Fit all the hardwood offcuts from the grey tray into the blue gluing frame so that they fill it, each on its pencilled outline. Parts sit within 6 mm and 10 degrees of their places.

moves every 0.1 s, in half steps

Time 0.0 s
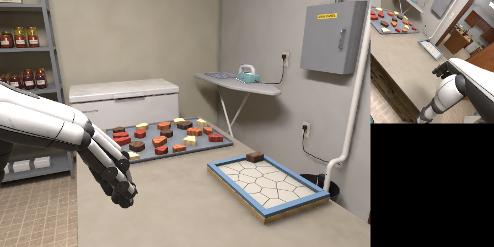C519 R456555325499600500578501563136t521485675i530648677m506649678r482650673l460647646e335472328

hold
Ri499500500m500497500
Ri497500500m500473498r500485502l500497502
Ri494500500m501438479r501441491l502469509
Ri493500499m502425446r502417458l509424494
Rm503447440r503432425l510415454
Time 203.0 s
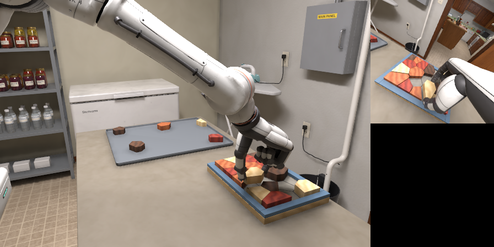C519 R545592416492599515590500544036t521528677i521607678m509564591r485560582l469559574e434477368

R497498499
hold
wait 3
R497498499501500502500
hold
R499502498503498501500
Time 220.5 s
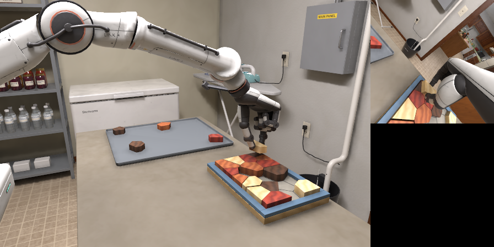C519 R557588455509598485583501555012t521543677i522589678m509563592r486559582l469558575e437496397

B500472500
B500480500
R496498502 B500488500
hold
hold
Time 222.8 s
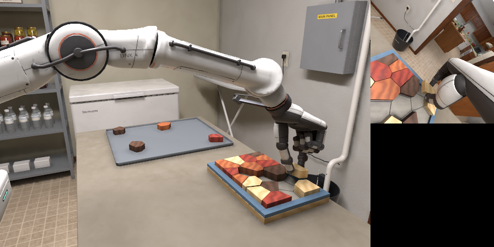C519 R577592425509598484586500551012t521543677i522589678m509563592r486559582l469558575e449507379

hold
R499498498
hold
hold
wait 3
R496498502503502501500
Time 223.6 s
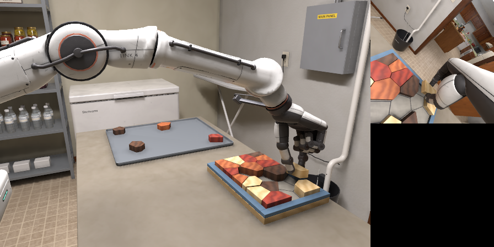C519 R577592425509598484586500551012t521543677i522589678m509563592r486559582l469558575e449507379

R494500506504504500500
R496504505
R497506504
R498508501
R497506499
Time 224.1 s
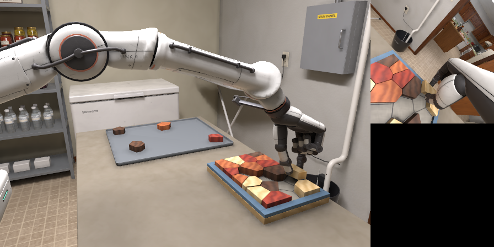C519 R577594426509599485587500550012t521543677i522589678m509563592r486559582l469558575e449507380

R497506499
R497508499
hold
hold
hold
hold
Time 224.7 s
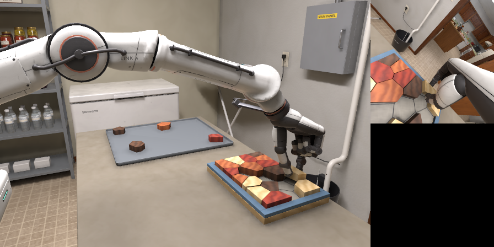C519 R577595426509599485587499550012t521543677i522589678m509563592r486559582l469558575e450507380

R499502498
R499506498
R498508496
R498508496502500499500
R499510498
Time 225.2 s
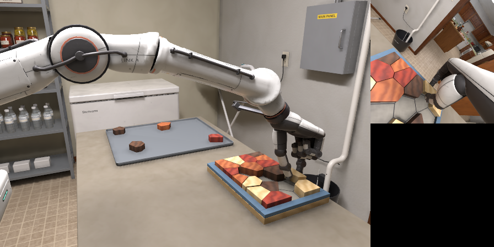C519 R577598426509599486587499550012t521543677i522589678m509563592r486559582l469558575e450508380

R499508498
R499504498
R499502498
hold
hold
Rt500506499i501494498r500501499
